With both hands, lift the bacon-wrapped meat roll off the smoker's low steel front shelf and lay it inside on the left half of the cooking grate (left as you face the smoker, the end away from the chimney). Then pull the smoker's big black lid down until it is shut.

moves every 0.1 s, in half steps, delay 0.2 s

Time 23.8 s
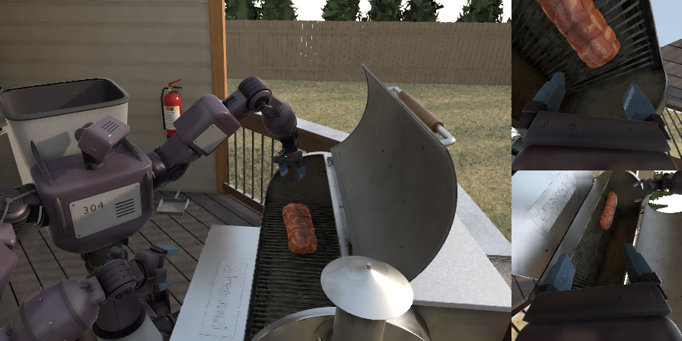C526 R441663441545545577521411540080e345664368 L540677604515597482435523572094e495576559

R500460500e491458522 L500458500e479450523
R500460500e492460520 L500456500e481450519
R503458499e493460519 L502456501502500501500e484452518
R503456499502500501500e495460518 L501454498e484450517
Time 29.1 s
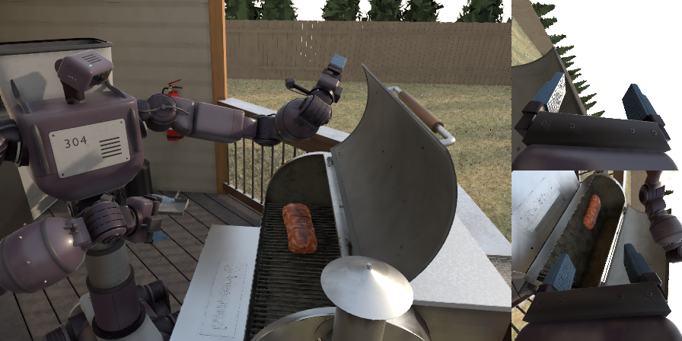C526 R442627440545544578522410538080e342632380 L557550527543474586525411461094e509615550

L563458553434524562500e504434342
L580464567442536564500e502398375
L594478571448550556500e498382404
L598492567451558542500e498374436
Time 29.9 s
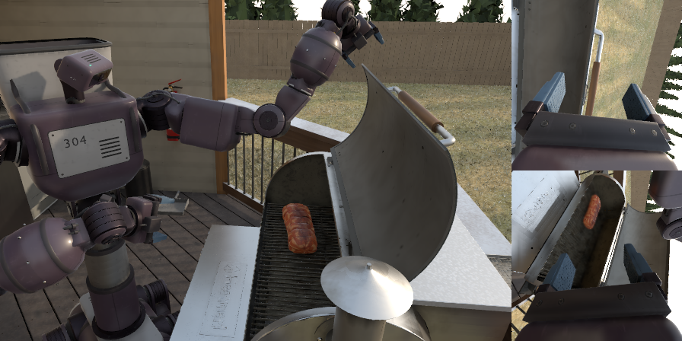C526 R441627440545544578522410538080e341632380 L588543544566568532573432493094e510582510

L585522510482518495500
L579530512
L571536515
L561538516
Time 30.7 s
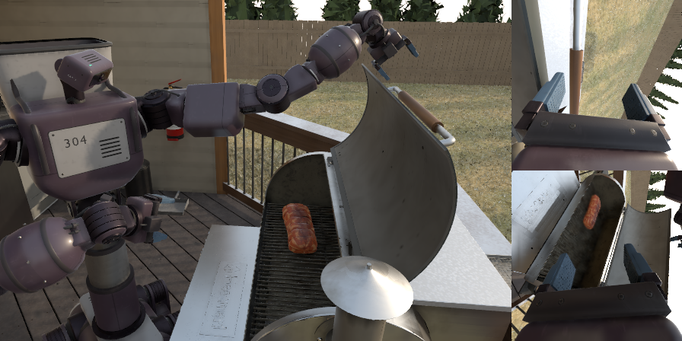C526 R441627440545544578522410538080e341632380 L615555547571570509571430491094e512569524

L519518507
hold
L502500501
L499500502
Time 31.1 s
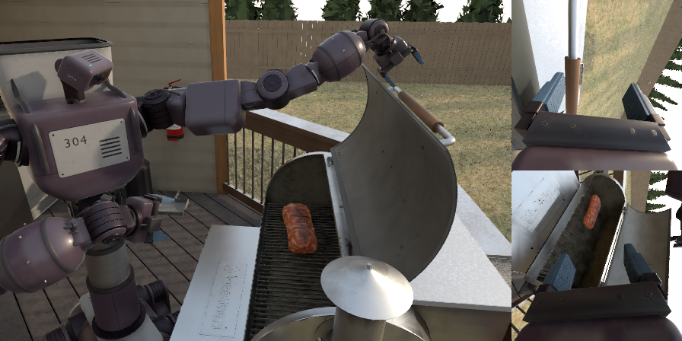C526 R442627440545544578522410538080e341632380 L620559548571570510571430492094e512568528

hold
hold
L493508501498500499500
L484516505e505544482
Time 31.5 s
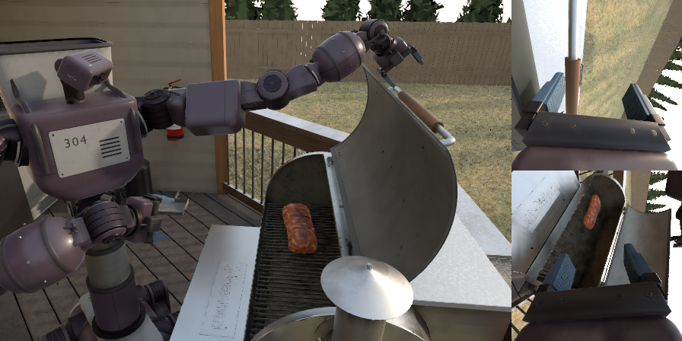C526 R442627440545544578522410538080e342632380 L620559548571570510571430492094e512568528

L477520506e505556478
L473516508499500502500
L464508508497502505500e500526475
L448506513498504508500e497524467
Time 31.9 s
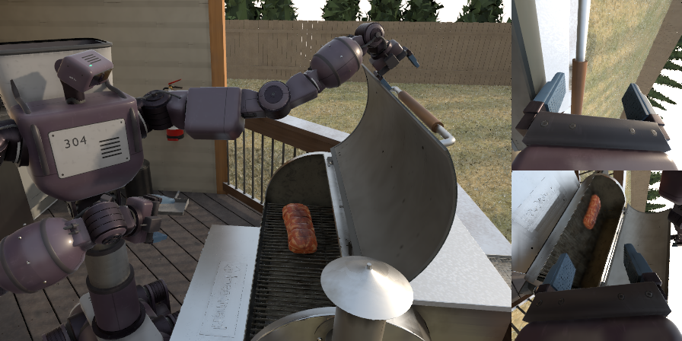C526 R442628440545544578522410538080e342632380 L617562549571569510570429493089e513576524

R492498503500500500500 L432504523497506510500e497526467
L427508532496508512500
R500498504 L431512545494508512500
L433516560493510514500e498504487
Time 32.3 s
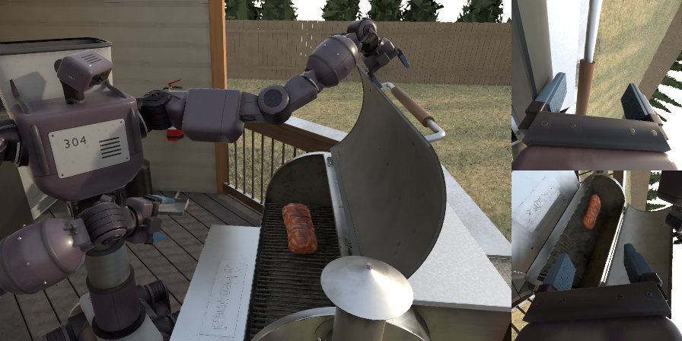C526 R441628440545544578522410538080e342632380 L606561550566575507576435493090e512578519

L434520567493510519500e498490495
L436524561493508526500e496476498
L443528558497506532500e500472513
L454530553499506536500e501470521
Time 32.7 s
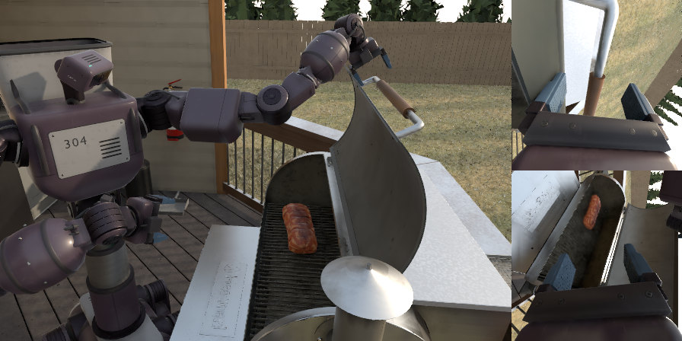C526 R441628440545544578522410538080e342632380 L594563558554584500584446493091e511575518

R502500505 L462530555500504534500e501472528
L470530557501504532500e499474529
L475528548501504528500e501476528
L481524537501504523500e498480521
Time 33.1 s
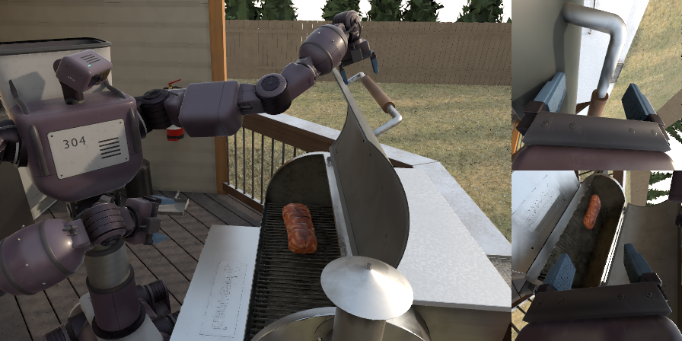C526 R441628440545544578522410538080e342632380 L586566565533594497594467492092e511568522

L492518525e501490512
L497512519e501500503
hold
L502508513501502498500
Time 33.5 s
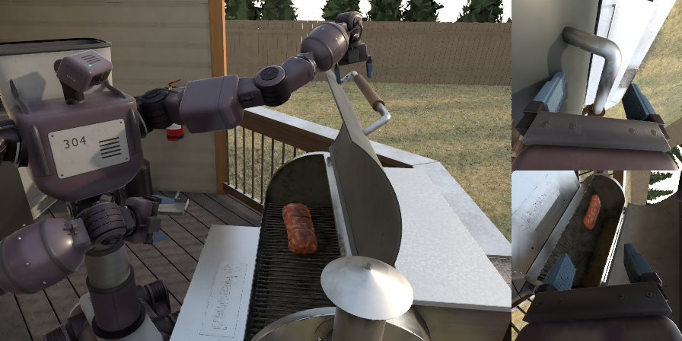C526 R441627440545544578522410538080e342632380 L583569568522598497597478491093e511564525

hold
hold
hold
L495506509499502497460
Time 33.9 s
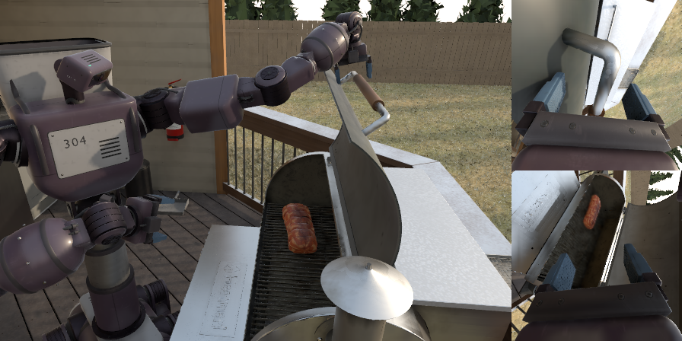C526 R441627440545544578522410538080e342632380 L583569569521598498597478491093e511564526

L490506511500502496460e499500481
L486506510500502496460e495496475
L481504510e495496475
L479502505501502498460e495496475
L475500505501502498460e495496475
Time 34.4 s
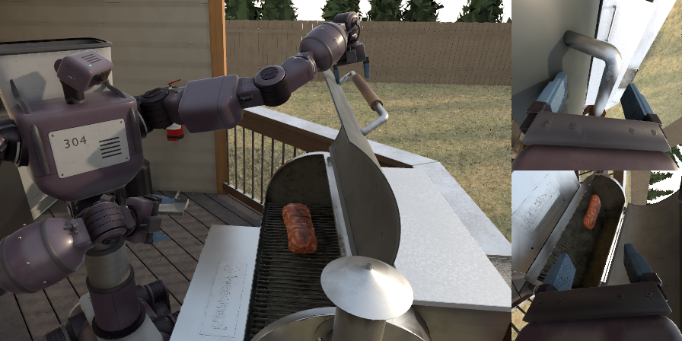C526 R441627440545544578522410538080e342632380 L581569570523597497597476491072e510564522

L466504505501500498460e491492466
L466506505498500499462e488484467
L464508504496502498500e484480462
L460510504495502497500e483472464
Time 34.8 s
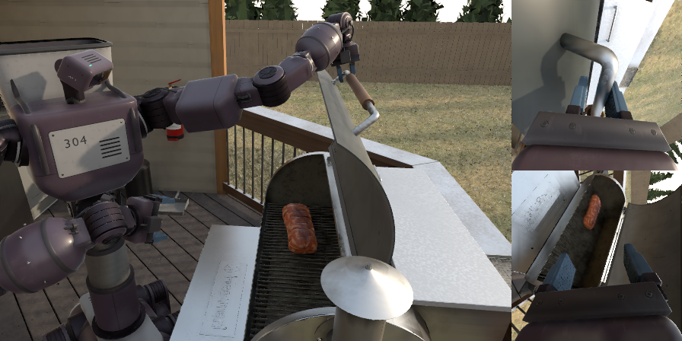C526 R441627440545544578522410538080e342632380 L576569570525597497596475490018e508562516

L444514504490504497500e476458460
L430518504486504497500e468442461
L420524506483506498500e459422467
L414528505479508498500e451410477
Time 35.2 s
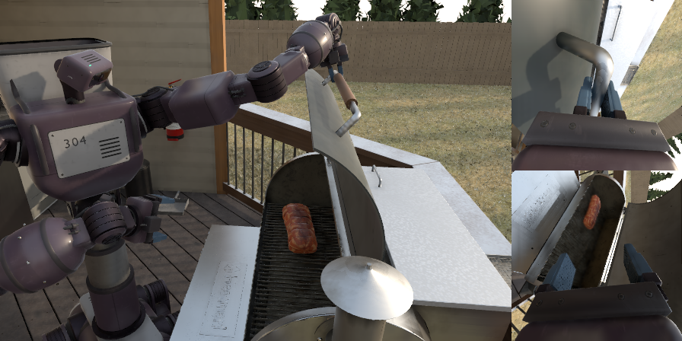C526 R441627440545544578522410538080e342632380 L566570571529596493595471490018e503554507

L405538505475510496500e456422486
L401544505474510493500
L401552505474510493500e469444507
L406556503472512492500e467434524
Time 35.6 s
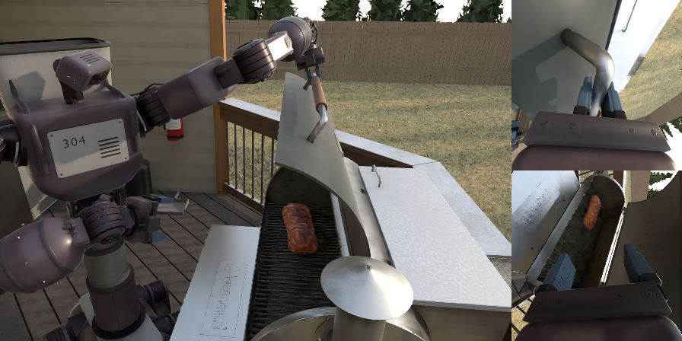C526 R441627440545544578522410538080e342632380 L546574572532593480594466491018e495539503

L411562501472512492500e475442534
L414566500473512491500
L421570500478512491500
L428574501482510491500
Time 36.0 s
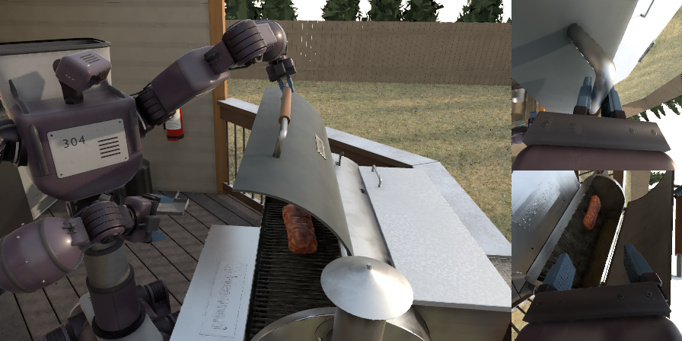C526 R441627441545544578522410538080e342632380 L523585574535586464591459491018e490529508

L435578500489508487500
L439582500492506485500
L446586499495504479500
L451588499495502475500
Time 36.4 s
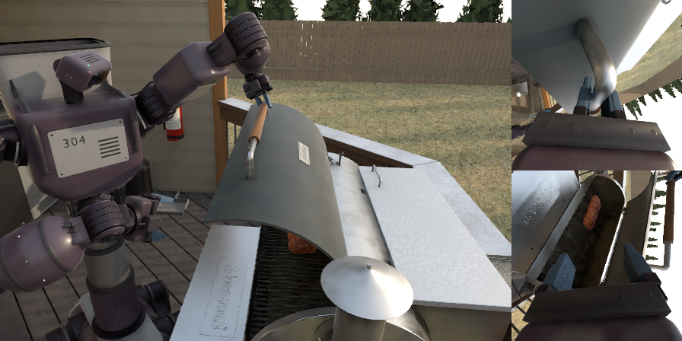C526 R441627441545544578522410538080e342632380 L505601575540579454587451492018e493528519

L458590498497502471500
L464592499496502469500
L470596498496502469500
L475598496496502469500
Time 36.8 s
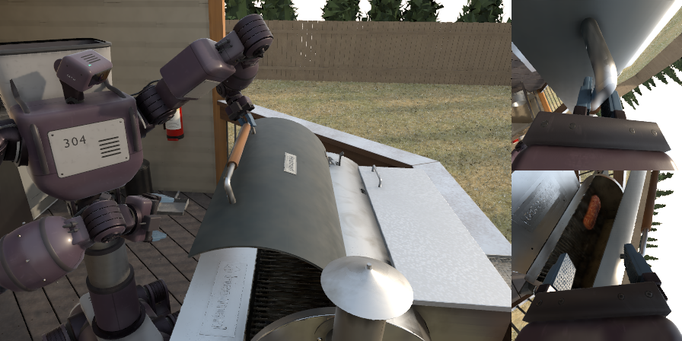C526 R441627441545544578522410539080e342632380 L491621577553570453577437492018e498532543

L482598495495502470500
L489596494495504470500
L494598495497502471500
L501602494497500471500
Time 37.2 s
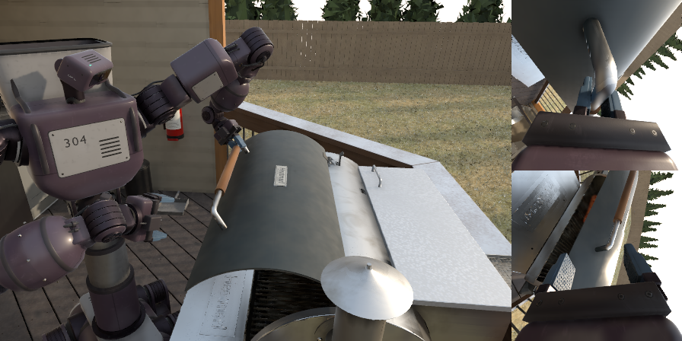C526 R441627441545544578522410539080e342632380 L484642577566558452563423494018e496547577

L507604495500498475500
L514604494501494476500
L519598494502492474500
L525594495504490475500
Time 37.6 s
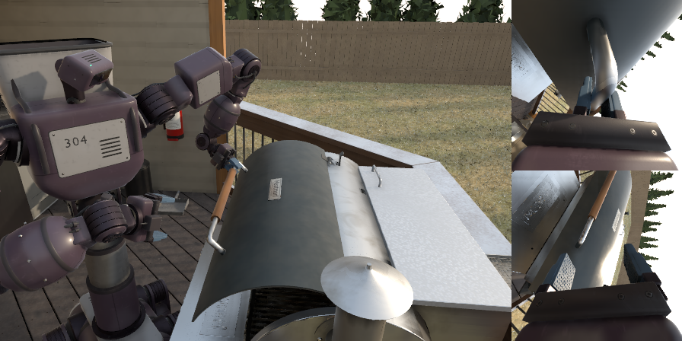C526 R442627441545544578522410539080e342632380 L482666578575545451549413496018e483569604

L528582494503490477500
L528570494504490479500e468584517
L528554494502492483500e487570500
L526542493503492486500e496560491
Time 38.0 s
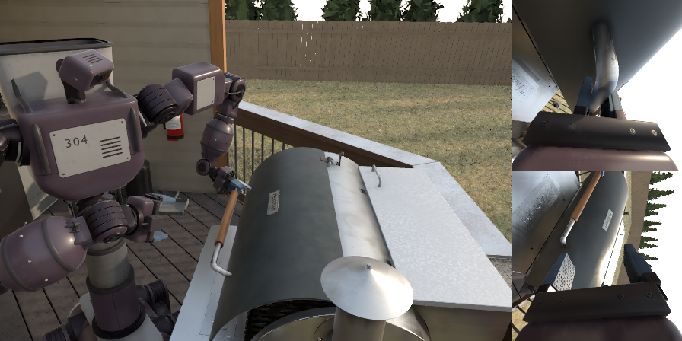C526 R442627441545544578522410539080e342632380 L485687578583533455536407497018e470592615

L523532494502492488500e495546493
L521522495502492488500
L516514495503494490500
L514506494503494490500
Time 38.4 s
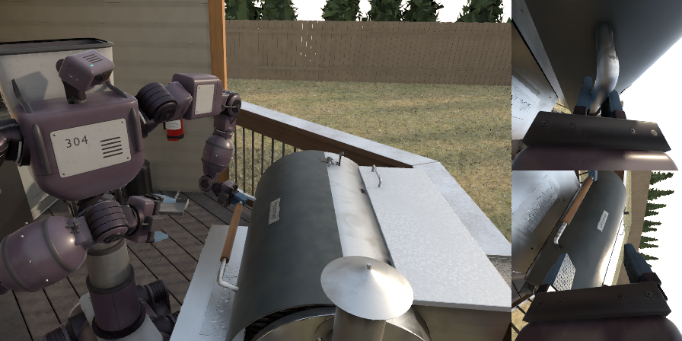C526 R442627441545544578522410539080e342632380 L489699577587527459529404498018e467605614

L513502496
L512500495502496492500
L512498495
L509496496501496494500
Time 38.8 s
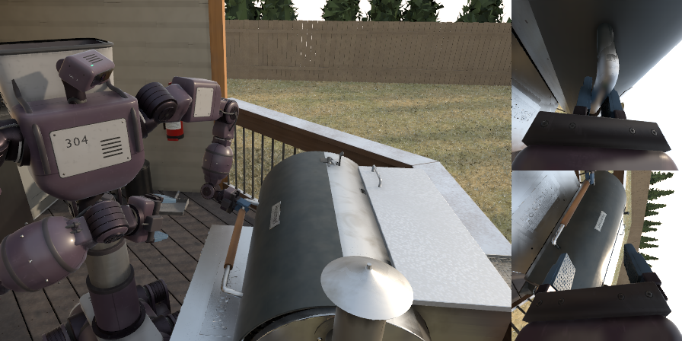C526 R442627441545544578522410539080e342632380 L492705577589523460525403498018e465610613

L509494496
L509494496503496495500
L509494496503496495500
L509494496501496494500
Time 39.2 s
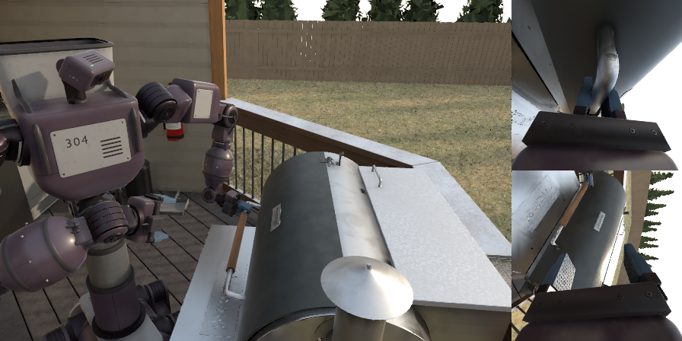C526 R442627441545544578522410538080e342632380 L494708577590521461522403499018e464614612

L509492496
L509492496502496496500
L509492496503496495500
L509492496e511502492
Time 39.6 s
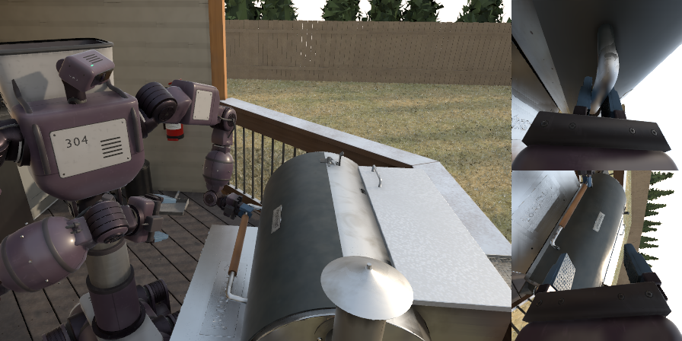C526 R442627441545544578522410538080e342632380 L495710577591519462520402499018e463617612

L509492496e514500491
L509492496502498496500
hold
hold
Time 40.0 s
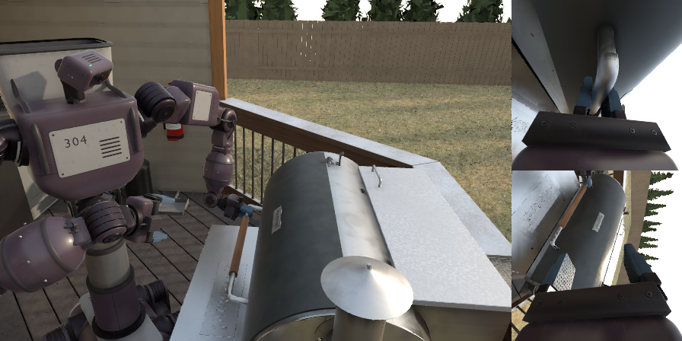C526 R442627441545544578522410538080e342632380 L495711577591518463519402499018e464617611

L507492495502498496540
L506492497502498496540
L504492497502498496540
L501492498502498496540
L488498505502498501535
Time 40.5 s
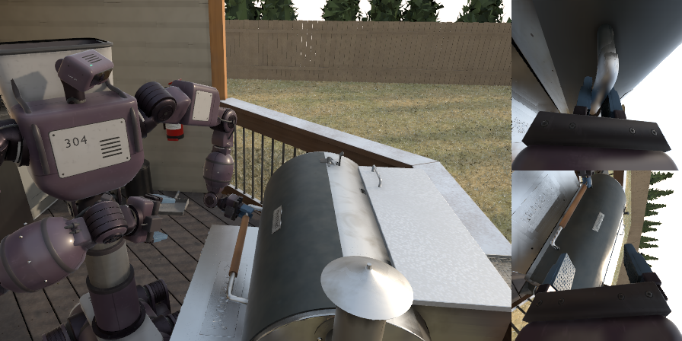C526 R442627441545544578522410538080e342632380 L496710577591517463518402499030e464617611

L478496511
L457490518500500500500
L437482526
L421478531
